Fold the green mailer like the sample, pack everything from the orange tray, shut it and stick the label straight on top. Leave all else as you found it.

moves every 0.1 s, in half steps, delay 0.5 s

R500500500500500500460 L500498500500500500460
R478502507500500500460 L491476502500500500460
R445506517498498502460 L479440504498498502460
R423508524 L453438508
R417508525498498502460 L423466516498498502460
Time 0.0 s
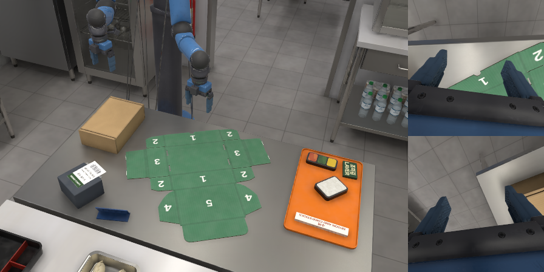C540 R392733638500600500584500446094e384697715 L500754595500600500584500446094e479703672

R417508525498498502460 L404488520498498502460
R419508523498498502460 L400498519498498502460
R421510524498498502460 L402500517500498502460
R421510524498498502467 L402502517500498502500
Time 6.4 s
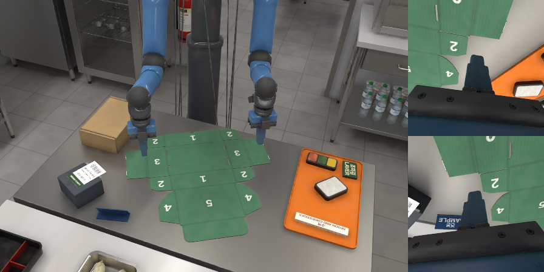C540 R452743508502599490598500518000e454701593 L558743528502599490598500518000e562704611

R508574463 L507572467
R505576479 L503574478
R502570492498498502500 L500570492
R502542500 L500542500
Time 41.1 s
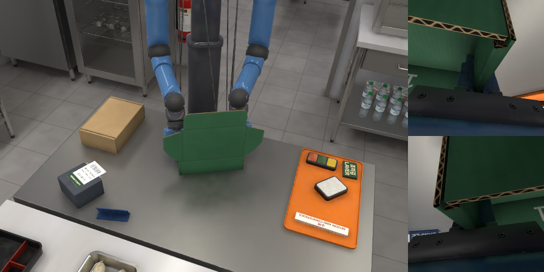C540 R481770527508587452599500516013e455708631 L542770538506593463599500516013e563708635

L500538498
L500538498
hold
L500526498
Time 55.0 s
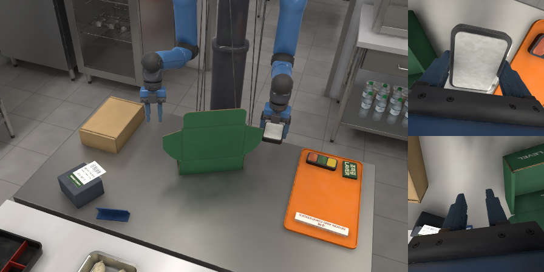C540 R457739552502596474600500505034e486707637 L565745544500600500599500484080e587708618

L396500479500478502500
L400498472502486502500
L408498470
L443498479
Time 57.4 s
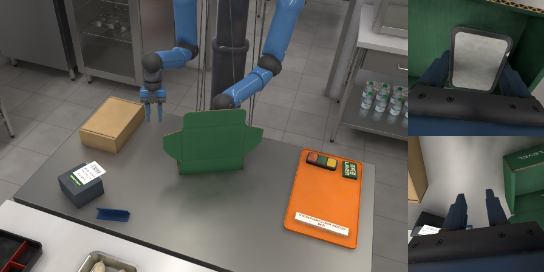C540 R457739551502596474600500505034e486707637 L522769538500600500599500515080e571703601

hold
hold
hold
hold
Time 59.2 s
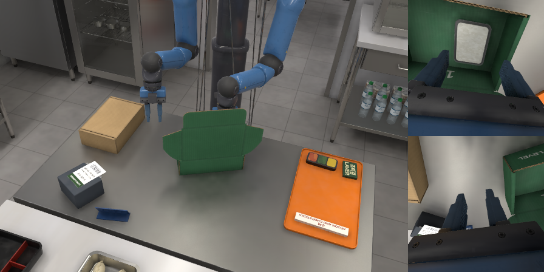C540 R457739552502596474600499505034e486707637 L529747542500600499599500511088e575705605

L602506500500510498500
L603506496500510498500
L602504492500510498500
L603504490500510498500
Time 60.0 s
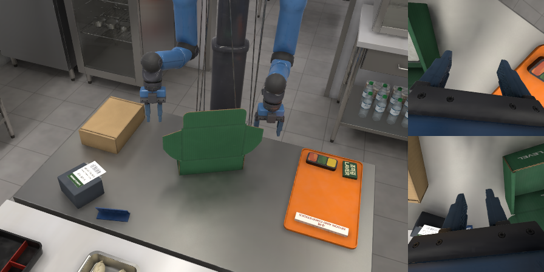C540 R457739552502596474600500505034e486707637 L573748545500600499600500496079e588708622

L603506479498508498500
L603504478500508498500
L602504475500510498500
L602504473500510498500
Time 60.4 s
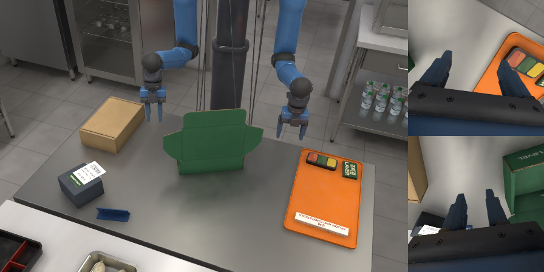C540 R457739552502596474600500505034e486707637 L598749541499600500599501487079e589708620

L602504473500510498500
L602504473498508498500
L600504473498506498500
L600504473
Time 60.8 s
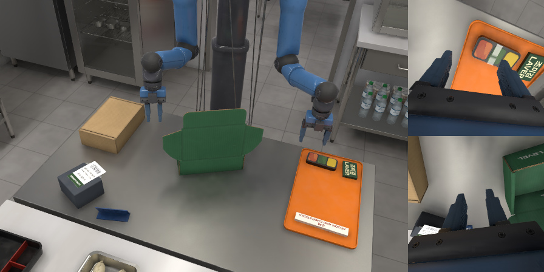C540 R457739552502596474600500505034e486707637 L620750536499600500598501480079e593707611

L594504473
L559502484
hold
L500498498
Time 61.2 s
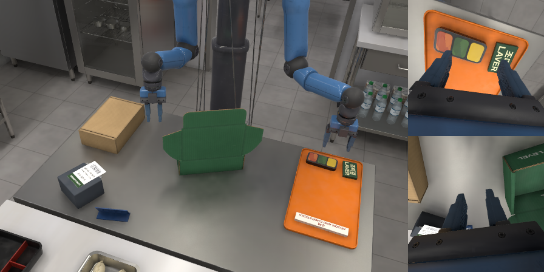C540 R457739552502596474600500505034e486707637 L642752530500600499597500474079e602704601

hold
L497502497500500500497
L490526488
L485552476
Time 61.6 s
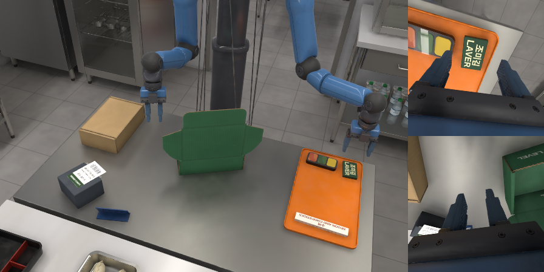C540 R457739551502596474600500505034e486707637 L653752527500600499597500474079e609701594

L488564481
L492566490500500500497
L497556497
L500540500500500498497
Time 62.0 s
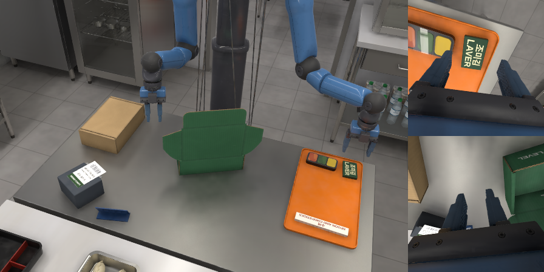C540 R457739552502596474600500505034e486707637 L651756525500600500597500474076e608700593

L500526500
L500530502500500498497
L502532502
L502532500498500498497
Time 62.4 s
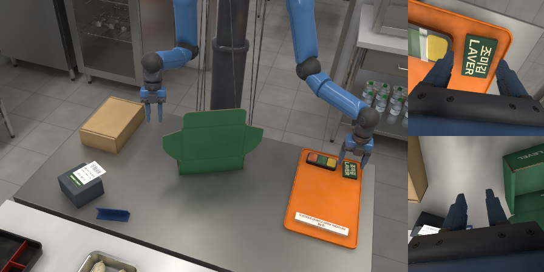C540 R457739552502596474600500505034e486707637 L650768523500600500597500474070e609699591

L502530502499500496500
L504530501499500494497
hold
L506530501498500491497
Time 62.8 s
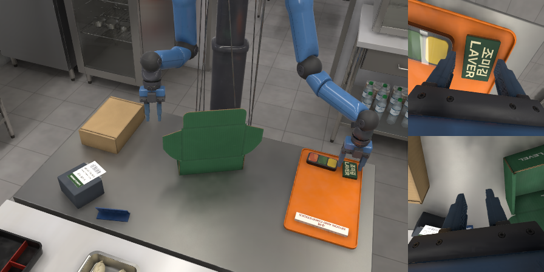C540 R456739552502596473600499505034e486707637 L649768523498600501597503474065e610698589

hold
L504530501498500491497
hold
L502530502497500493497
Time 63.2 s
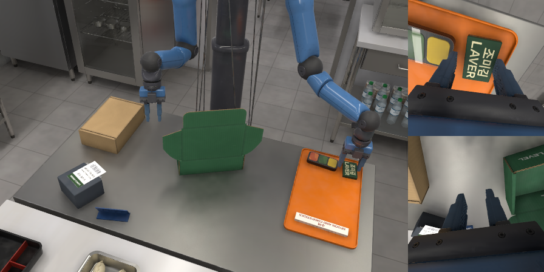C540 R456739552502596473600499505034e486707637 L649769523497600501597504474062e610698589

hold
L502518502497500495497
hold
L497516503502500500497
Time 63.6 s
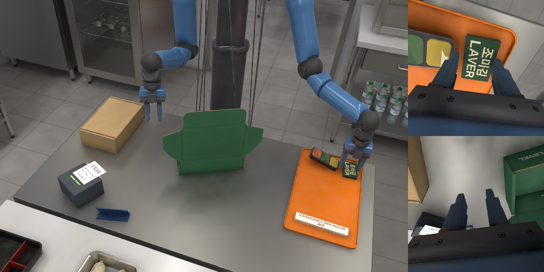C540 R456739552502596474600499505034e486707637 L650769522498600501597502474053e610698589

L497516503502500502500
hold
hold
hold
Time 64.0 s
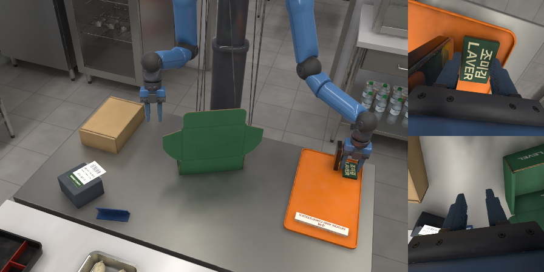C540 R456739552502596474600499505034e486707637 L650770523502600499597498474050e609699590

hold
hold
hold
hold
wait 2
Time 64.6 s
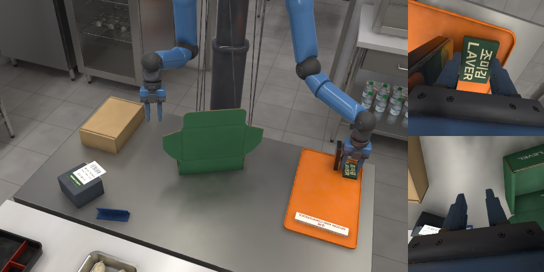C540 R456739552502596474600499505034e486707637 L650770523502600499597497474050e609699591

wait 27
L497516503501500504529
hold
hold
hold
hold
hold
L499504504
L505470507
L505444513
L505436515
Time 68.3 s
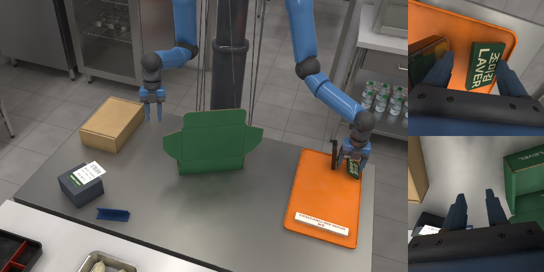C540 R456739552502596474600499505034e486707637 L650771523502600499597497474079e608699591

L503438515
L505440513
L508446512
L505470507
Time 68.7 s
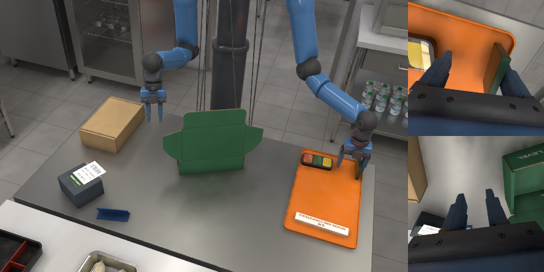C540 R457739551502597474600500505034e486707637 L651766524501600500597499474079e608700592

hold
hold
L515510479502500500497
L530522457
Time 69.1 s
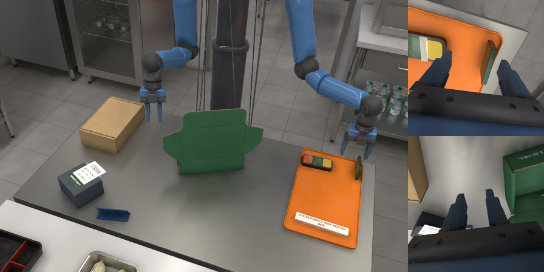C540 R457739552502596474600500505034e486707637 L652753527501600499597499474079e608701595

L527540461500498500500
L517554477
L508544492500498500497
L500526498
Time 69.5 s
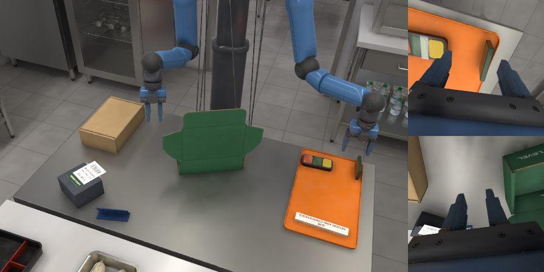C540 R457739552502596474600500505034e486707637 L653753526500600500597500474079e609700592

L498512502498500500497
hold
L500500500500500500497
hold
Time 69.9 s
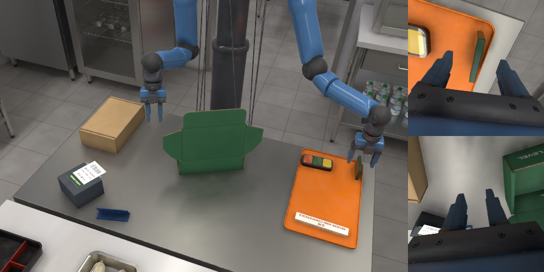C540 R457739551502596474600500505034e486707637 L657763520500600501597501476073e614696586

L500500500500500500497
hold
L500498502500500500497
hold
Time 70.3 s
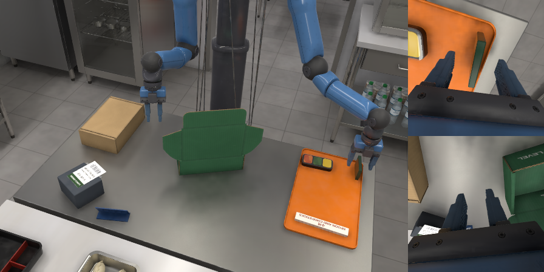C540 R457739552502596474600500505034e486707637 L657764520500600501597500476067e614696586

L500500500500500500497
hold
L500500500500500500497
hold
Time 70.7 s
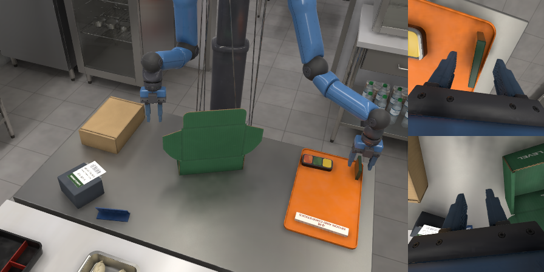C540 R457739552502596474600500505034e486707637 L657764520500600501597500476061e613696586

L500500500500500500497
hold
L500498500500500500497
hold
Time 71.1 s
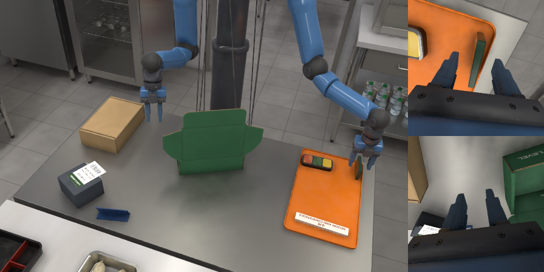C540 R457739552502596474600500505034e486707637 L657764520500600501597500476055e614696586

L500500500500500500497
hold
L500500500500500500497
hold
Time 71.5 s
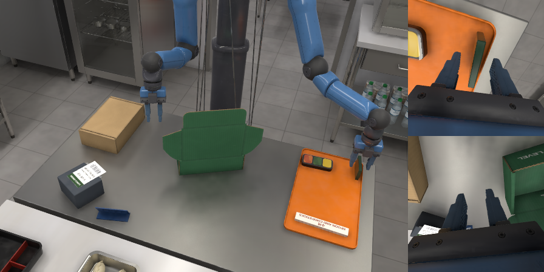C540 R457739552502596474600500505034e486707637 L657764520500600501597500476049e614696586

L500500500500500500497
hold
L500498500500500500497
hold
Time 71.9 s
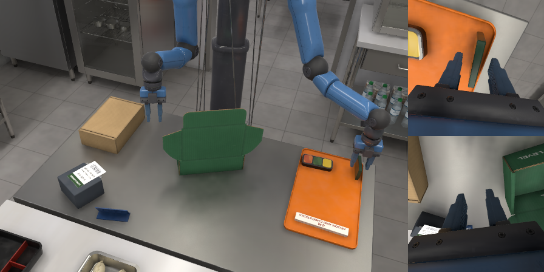C540 R457739552502596474600500505034e486707637 L657764520500600501597501476043e614696586

L500500502500500500497
hold
L500500500500500500497
hold
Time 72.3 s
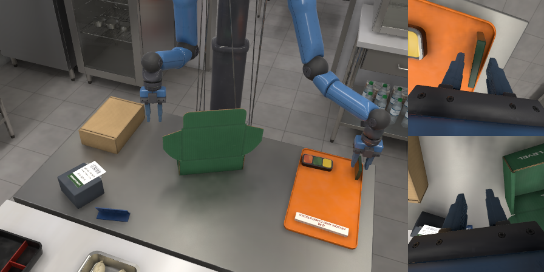C540 R457739552502596474600500505034e486707637 L657764520500600501597501476037e614696586

L500500500500500500497
hold
L500498500500500500497
hold
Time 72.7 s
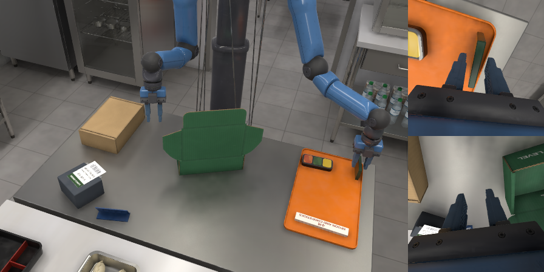C540 R457739552502596474600500505034e486707637 L657764520500600501597501476031e614696586

L500500500500500500497
hold
L500500500500500500497
hold
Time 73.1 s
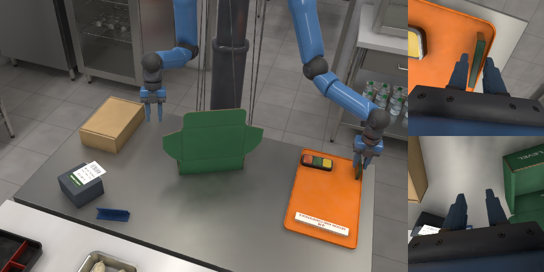C540 R457739552502596474600500505034e486707637 L657764520500600501597501476025e614696586

L500498500500500500497
hold
L500500502498500500497
L500500502
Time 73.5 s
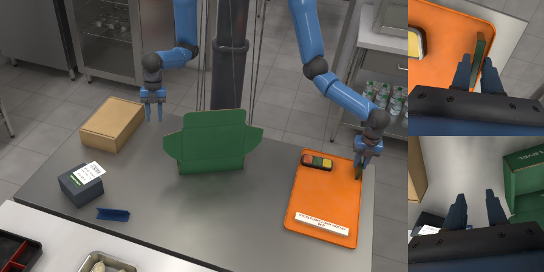C540 R457739552502596474600500505034e486707637 L657764520500600501597501476019e614696586

L500500500500500500497
hold
hold
hold
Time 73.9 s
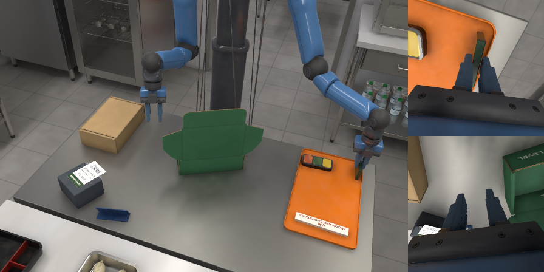C540 R457739552502596474600500505034e486707637 L657764520500600500597500476013e613696586

hold
L496490499499500494500
L489480494497500487500
L478482481495500478500
L468490470492500470500
L462496467492500463500
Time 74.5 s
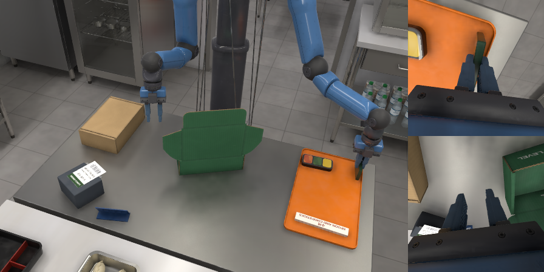C540 R457739552502596474600500505034e486707637 L657764520500600500597500476012e613696586

L461500465492500463500
L463504465492500463500
L464508468492500463500
L467512472492500463500
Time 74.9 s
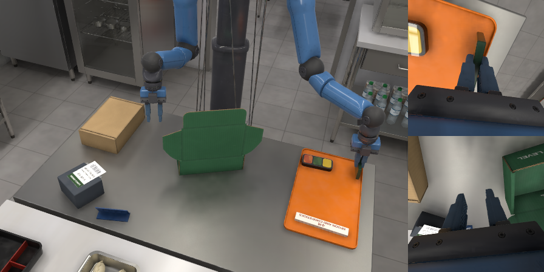C540 R457739552502596474600500505034e486707637 L654761517512599497596487476012e607699589

L472512478490500463500
L478512487491500465500
L485514495493500466500
L488512497493502468500
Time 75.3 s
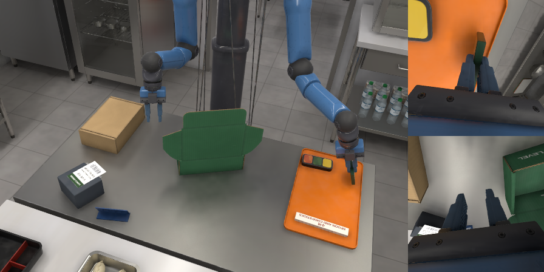C540 R457739552502596474600500505034e486707637 L645761510540591491589459478012e598701591

L492510500493502474500
L496506501495500485500
L500502502499500496529
L500500500500500500500
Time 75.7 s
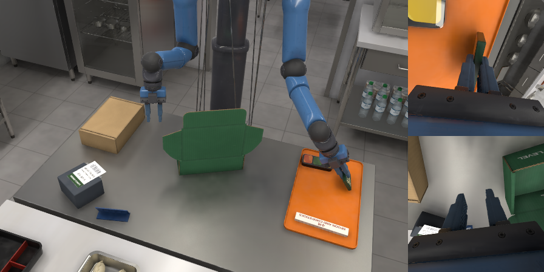C540 R457739552502596474600500505034e486707637 L639765505566574485572433482012e592702592

hold
L500500500
hold
hold
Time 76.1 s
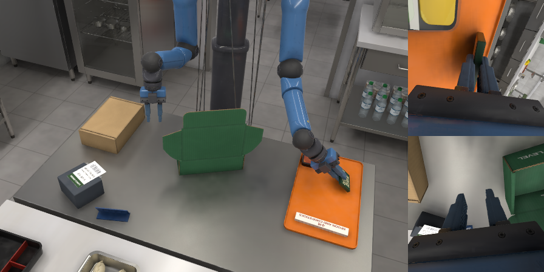C540 R457739552502596474600500505034e486707637 L638766505574564482562423484012e590702592

hold
hold
L498500502
L489500504
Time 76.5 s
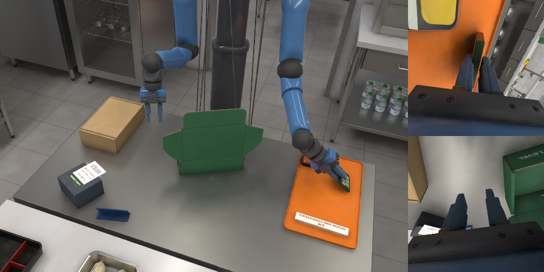C540 R457739552502596474600500505034e486707637 L638766505574564482562423484037e590702592

L478498505
L472496508
L472492508500500502500
L476476507502500509500
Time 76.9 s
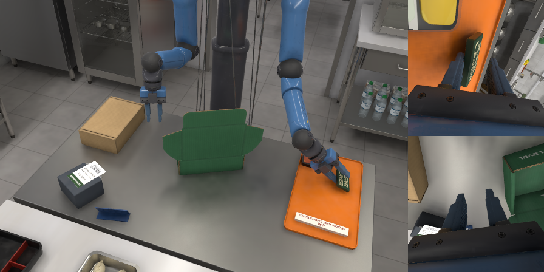C540 R457739552502596474600500505034e486707637 L637766506574564482562424484041e590702592

L480460506505500515500
L492464507507500524500
L503476505507500532538
L511486506507498534500
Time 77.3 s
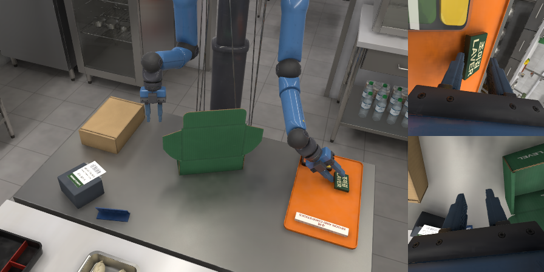C540 R457739552502596474600500505034e486707637 L631765507573566482564424484041e589703594

L513490505507498532500
L515490505509500533500
L515490505509500535500
L515490507507500534500
